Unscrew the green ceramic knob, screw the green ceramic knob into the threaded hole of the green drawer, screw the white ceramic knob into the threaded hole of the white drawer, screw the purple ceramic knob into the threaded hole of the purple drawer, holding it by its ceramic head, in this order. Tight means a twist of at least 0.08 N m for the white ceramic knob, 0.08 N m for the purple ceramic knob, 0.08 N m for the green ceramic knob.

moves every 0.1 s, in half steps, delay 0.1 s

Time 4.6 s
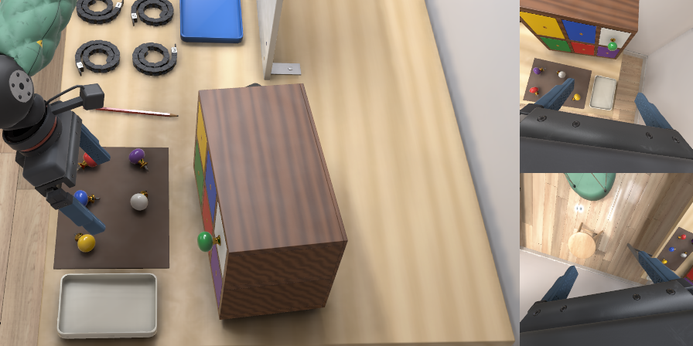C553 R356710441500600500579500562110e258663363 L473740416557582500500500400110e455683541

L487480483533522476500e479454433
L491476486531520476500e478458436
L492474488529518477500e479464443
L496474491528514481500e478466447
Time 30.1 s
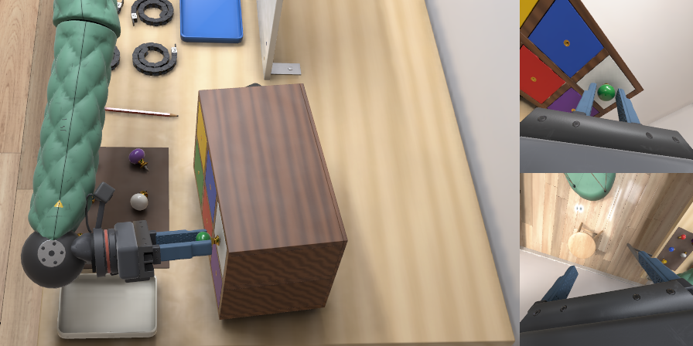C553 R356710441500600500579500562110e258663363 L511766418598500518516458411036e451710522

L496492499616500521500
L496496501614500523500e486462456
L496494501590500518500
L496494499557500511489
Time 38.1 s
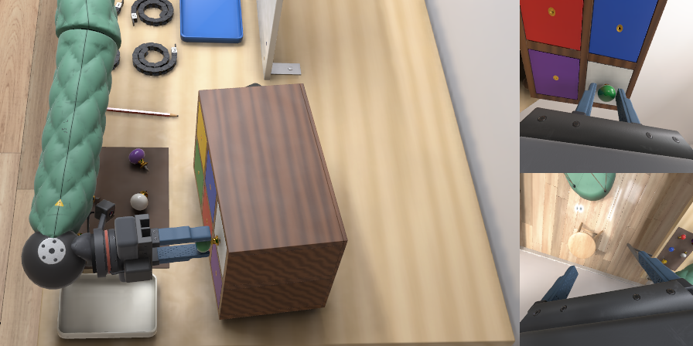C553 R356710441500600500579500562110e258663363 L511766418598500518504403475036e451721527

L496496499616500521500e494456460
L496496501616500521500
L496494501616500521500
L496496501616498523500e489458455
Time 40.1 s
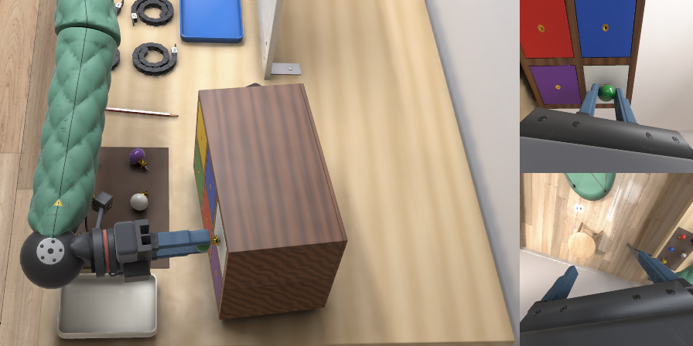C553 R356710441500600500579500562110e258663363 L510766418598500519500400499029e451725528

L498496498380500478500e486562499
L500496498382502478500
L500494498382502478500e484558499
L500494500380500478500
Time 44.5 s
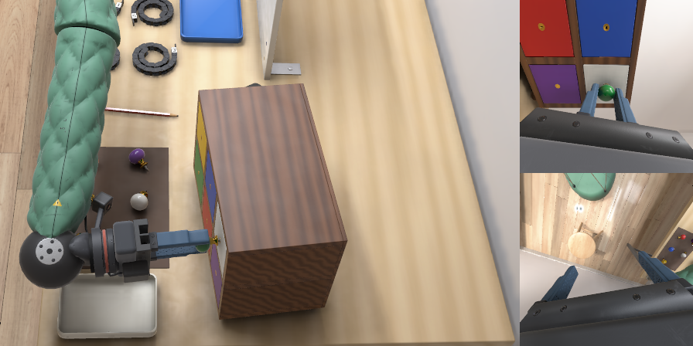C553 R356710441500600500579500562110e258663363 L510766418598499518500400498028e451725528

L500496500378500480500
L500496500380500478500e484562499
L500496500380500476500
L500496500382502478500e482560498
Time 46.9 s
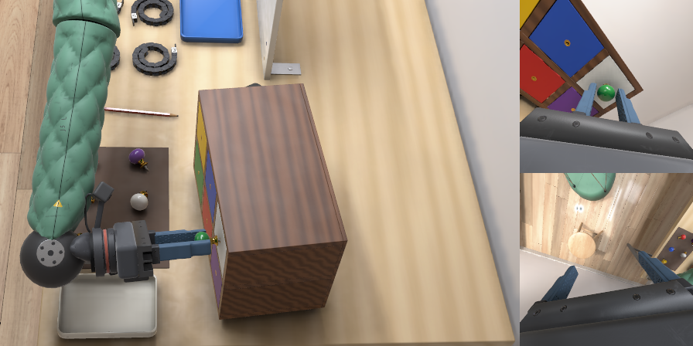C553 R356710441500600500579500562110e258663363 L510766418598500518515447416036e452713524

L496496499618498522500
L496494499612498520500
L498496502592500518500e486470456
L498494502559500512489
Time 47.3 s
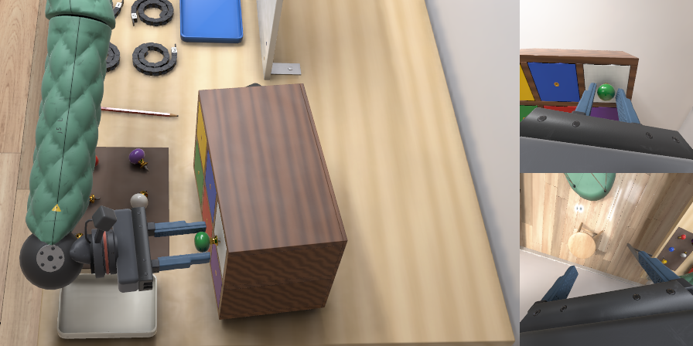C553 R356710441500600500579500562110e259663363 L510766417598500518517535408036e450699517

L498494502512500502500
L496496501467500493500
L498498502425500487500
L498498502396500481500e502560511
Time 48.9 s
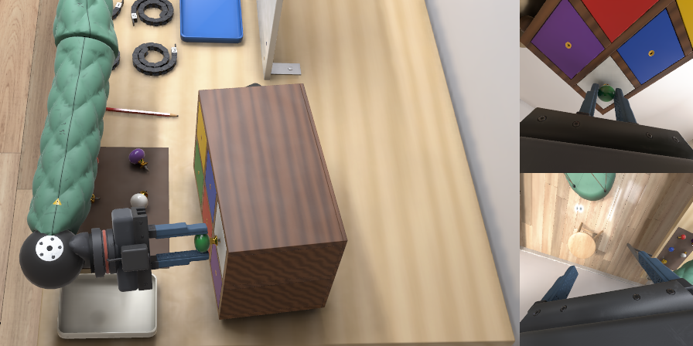C553 R356710441500600500579500562110e258663363 L510766418598500518486435575029e449737531

L500494498380500478500e478558496
L500494500380500478500
L500494500382502478500e477556491
L500496500390502478500
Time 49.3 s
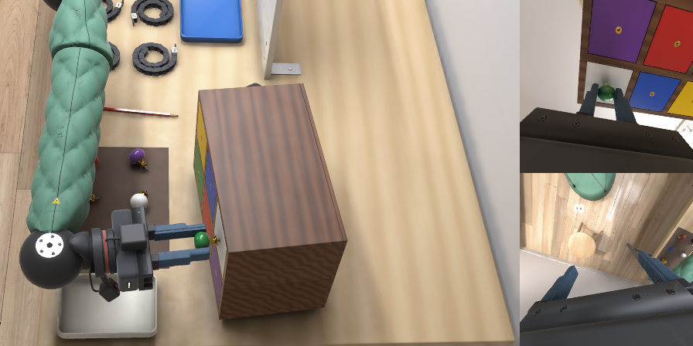C553 R356710441500600500579500562110e258663363 L510766418598501519482517597029e446748533

L500496500427500485500
L500496500471500494500
hold
hold
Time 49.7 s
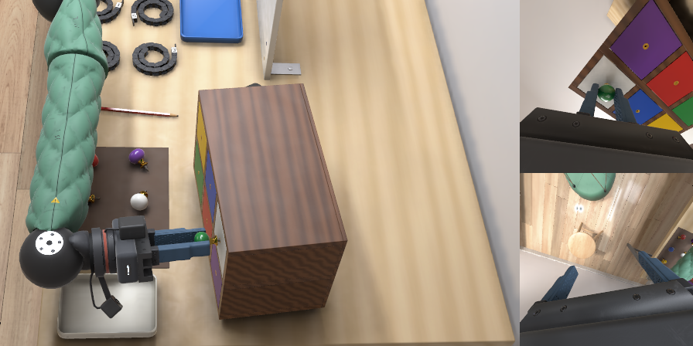C553 R356710441500600500579500562110e259663363 L510766418598500518484548586029e444753533

L500496500547502507510e505478485
L500496500596502517507
L500496500618500522500e515448478
L498496502620500522500
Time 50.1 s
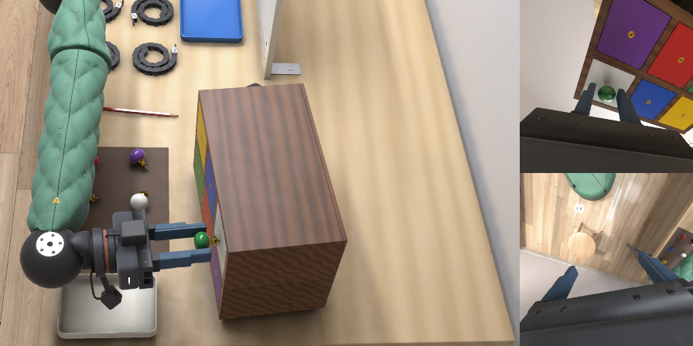C553 R356710441500600500579500562110e258663363 L511766417598500518482494598036e446746533

L498492502618500522500e511450476
L496494501618500522500e509450473
L496494501616500521500
L496496501618498522500e504452472
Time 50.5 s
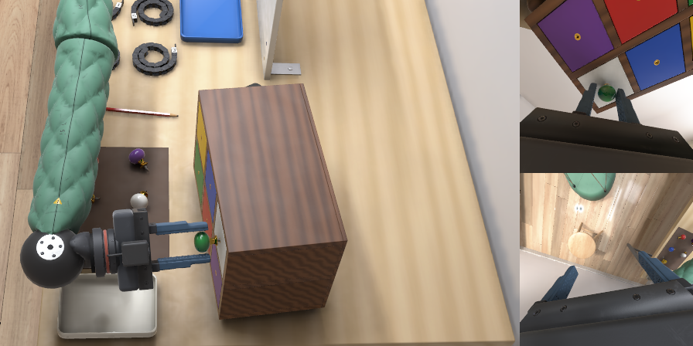C553 R356710441500600500579500562110e258663363 L510766417598500517489419558036e450734531

L498494500618498522500
L496494499616500521500e501452465
L496496501618500524500
L496494501616500521500
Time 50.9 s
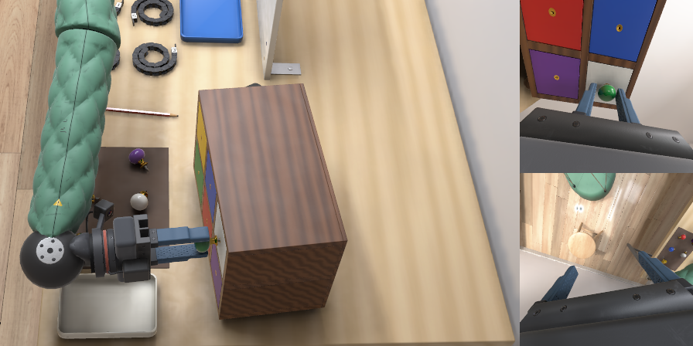C553 R356710441500600500579500562110e258663363 L510766418598500518504403475036e451722528

L496494499616500521500e495454462
L496496499616498521500
L496494499616498521500e490454457
L496496501616500521500
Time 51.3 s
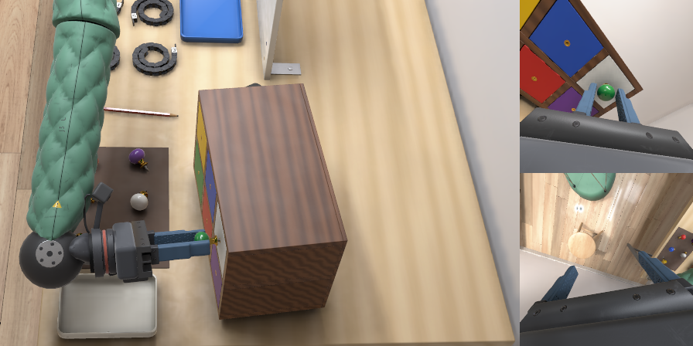C553 R356710441500600500579500562110e258663363 L510766417598500518516457411036e451710523

L496494499618500522500e486450456
L498496502612498522500
L498494502590498518500
L496496501557500511490
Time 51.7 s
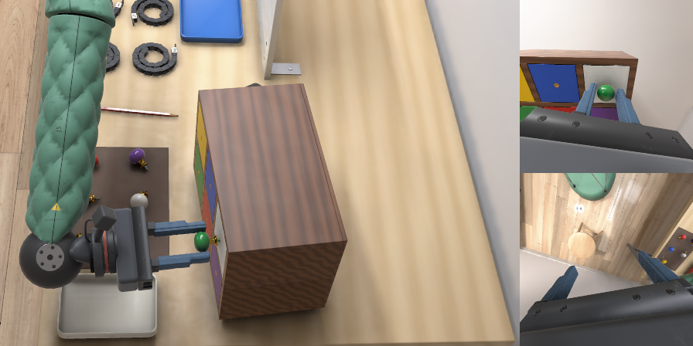C553 R356710441500600500579500562110e259663363 L510766417598500518517535408036e450699517

L498496502510500502500
L498496500467500493500
L498496502425500487500e500544500
L498496502398500482500
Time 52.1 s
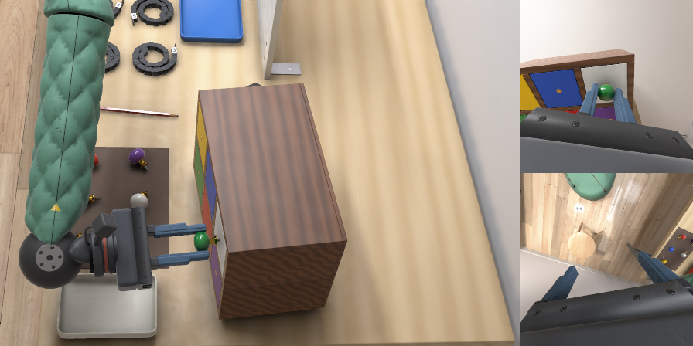C553 R356710441500600500579500562110e259663363 L510766417598500518518518403028e450702518

L498496502386500479500
L498496502382500478500e500570510
L498496502382498478500
L498496500380498478500
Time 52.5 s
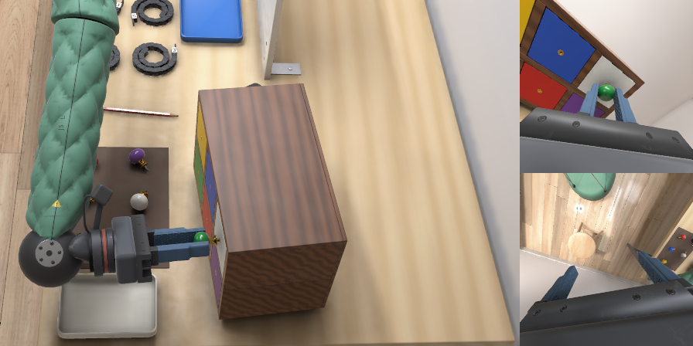C553 R356710441500600500579500562110e258663363 L510766417598500518514437424028e452713524

L498496500380500478500e493566505
L498496500382500478500
L498496500382500478500e489564504
L498496500382500478500
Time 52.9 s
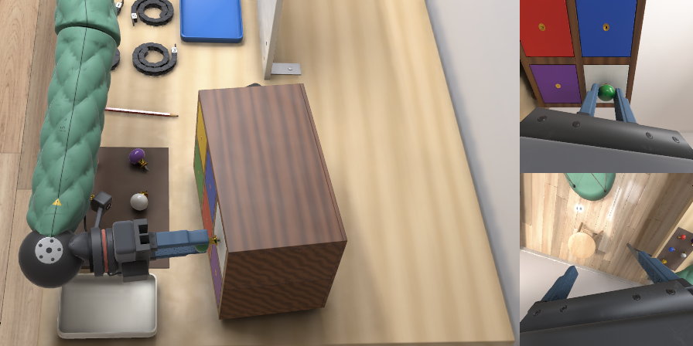C553 R356710441500600500579500562110e258663363 L510766418598500518500400499028e451725529

L500496500380500478500e485562501
L500496500382500478500
L500496500382500478500e482560496
L500496500382500478500
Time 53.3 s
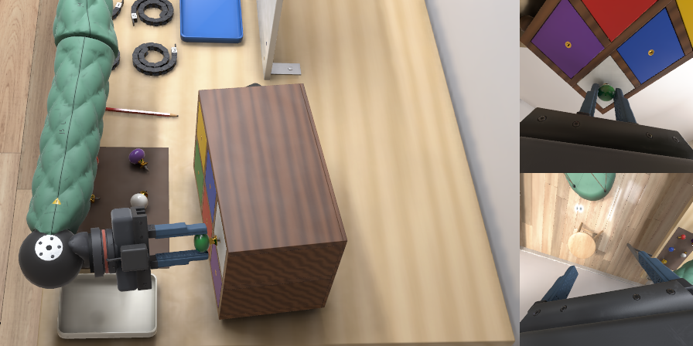C553 R356710441500600500579500562110e258663363 L510766418598500519486435575028e449737531

L500496500380502478500e479562494
L500496500382502478500
L500496500380500478500e475558491
L500496500396500481508
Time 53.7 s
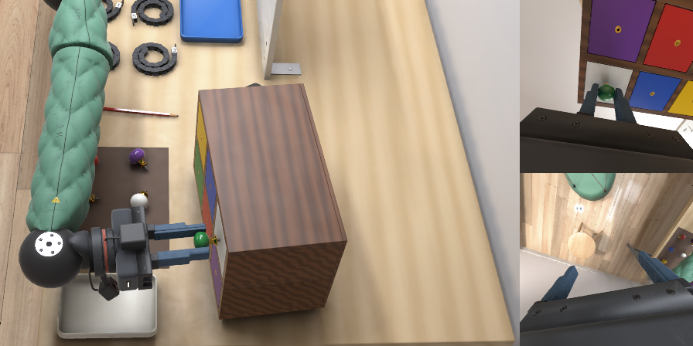C553 R356710441500600500579500562110e258663363 L510766418598500518482519596028e445749533

L498496500478500496500
L498498500565502511500e506476481
L498494500609502518500
L498494502616500521500e513448478
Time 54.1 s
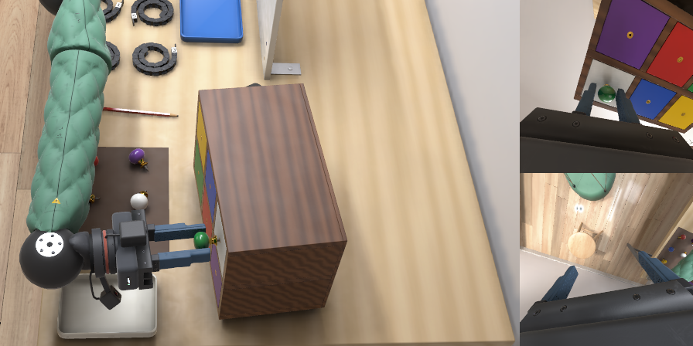C553 R356710441500600500579500562110e258663363 L511766418598500518482494598036e447746533

L496494501616500521500
L496494499616500521500e508452471
L498498500616500521500
L498494500618498522500e504450468
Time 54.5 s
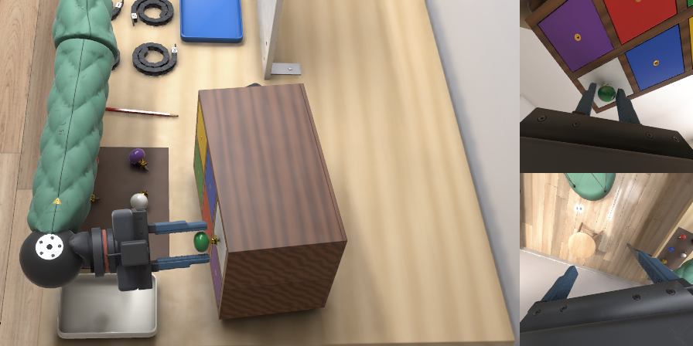C553 R356710441500600500579500562110e258663363 L510766417598500518488426567036e449737532

L498496502618498522500
L496494501618500522500e502450468
L496496501618500524500
L496492499618498524500
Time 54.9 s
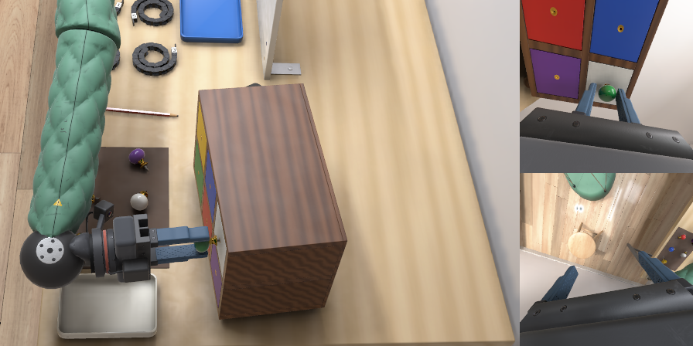C553 R356710441500600500579500562110e258663363 L510766418598499517502401486036e451725529

L496494499618500522500e495454456
L496496499618500522500
L498496502618500522500e492452460
Re500506498 L496496501616500521500
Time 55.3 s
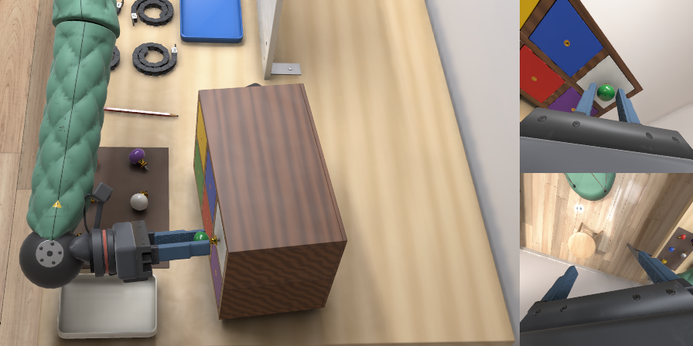C553 R356710441500600500579500562110e258663363 L510766417598500518516458411036e451710523

L496494499616500521500
L496494501614498521500
L496496501589498516500
Re504510499 L496494499557500511489e487482465
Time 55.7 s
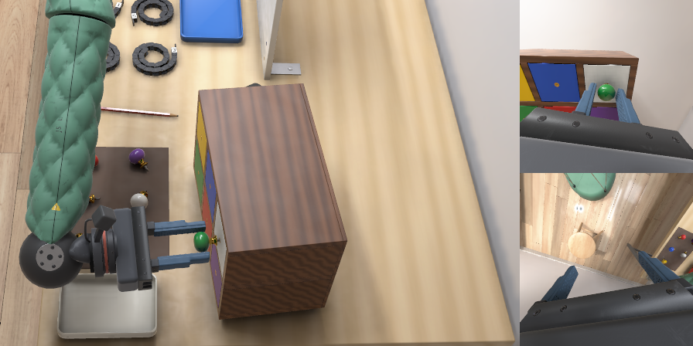C553 R356710441500600500579500562110e258662363 L510766418598499518517529406036e450702518

L498496502511500504500
L498494502468500496500
L498494500425500485500
L498494500398500482500
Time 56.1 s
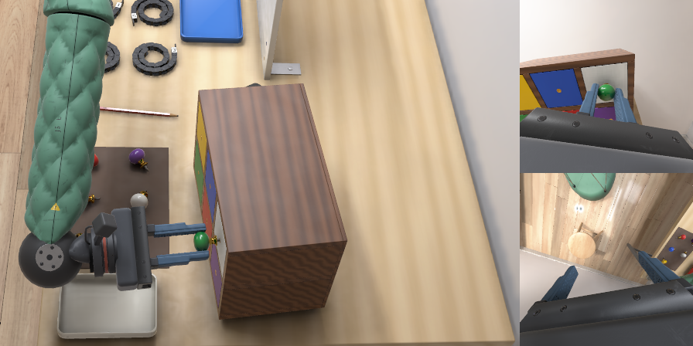C553 R356710441500600500579500562110e258662363 L510766417598500518518519403029e450702518

L498496502384500479500e502566513
L498496502382500478500
L498496500380500478500
L498496500384500479500e495566507
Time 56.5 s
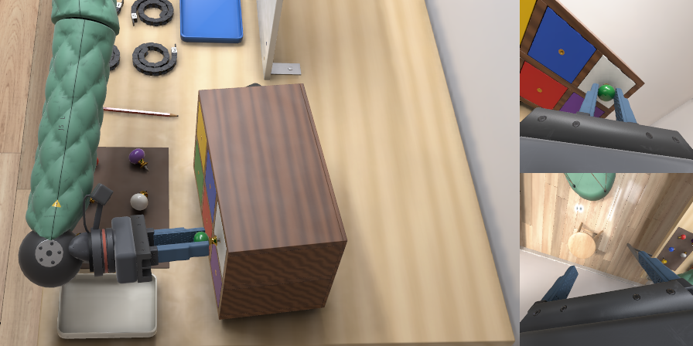C553 R356710441500600500579500562110e258663363 L510766418598500518514435425029e452714525

L498496500386500479500
L498496500382500478500e490566498
L498496500382500478500
L498496500382500478500e487560502
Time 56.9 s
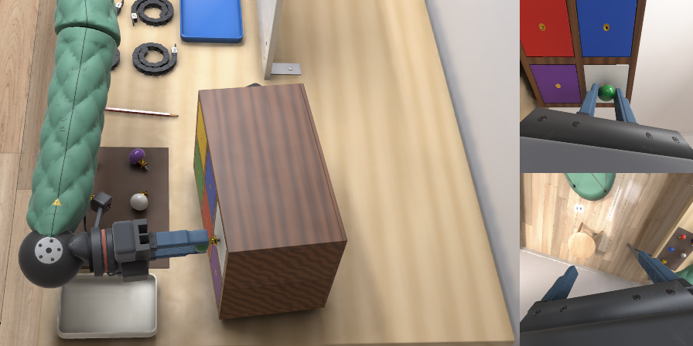C553 R356710441500600500579500562110e258662363 L510766418598500518500400500029e451726529

L498496500384500479500
L498496500382500478500
L500496500384502479500e483562495
L500496500384502479500
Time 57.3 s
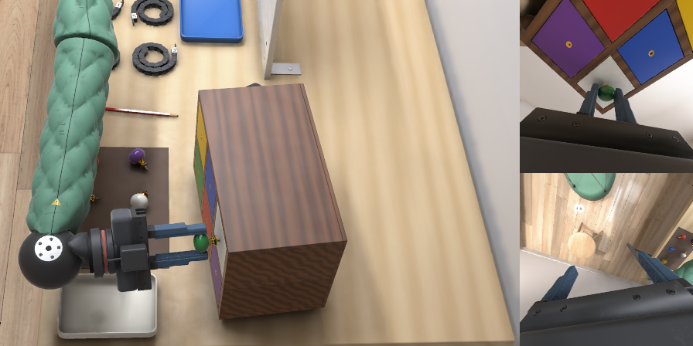C553 R356710441500600500579500562110e258662363 L510766418598500518486436575029e449737531

L500496500382502478500e479560492
L500496500384500479500
L500496500382500478500e476556489
L500496500392502480500
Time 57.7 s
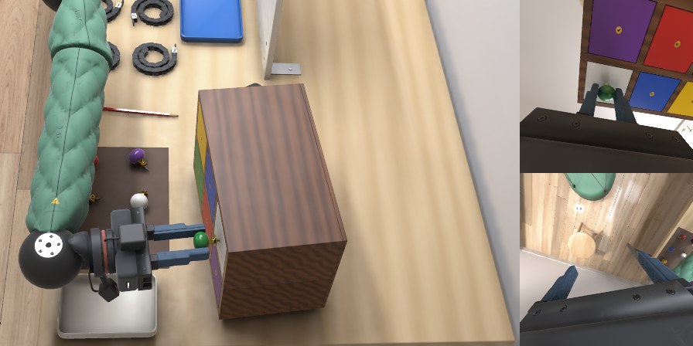C553 R356710441500600500579500562110e258662363 L510766418598500519482519597029e445749533

L500496500431502488500
L500496500473500495500
hold
hold
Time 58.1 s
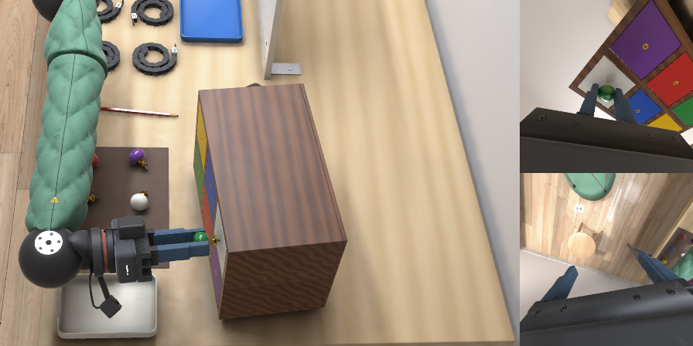C553 R356710441500600500579500562110e258662363 L510766418598500518484548586029e443753533

L500496500549500508510e505478483
L500496500596500517507
L500496500616500521500e515448478
L496494501618500522500
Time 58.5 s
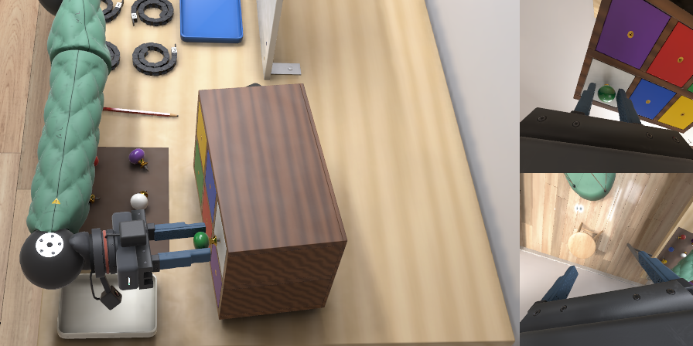C553 R356710441500600500579500562110e258663363 L510766417598500518482494598036e446746533

L496492501618500522500e511450476
L496496501618500524500e508454471
L498494500618498524500
L498496500618500522500e504452468
